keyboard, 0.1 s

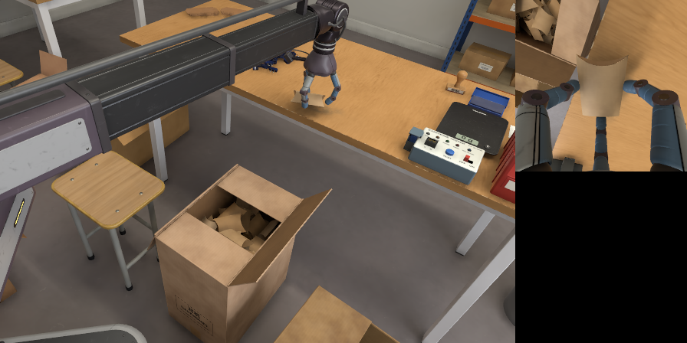R 210 597 975, 0 100 0, 65 0 76, 70, tips 0 -43 147, 37 22 146, -37 21 147. Camera 1392, 5 68 73, 100 -7 0

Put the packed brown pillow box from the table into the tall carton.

> x15
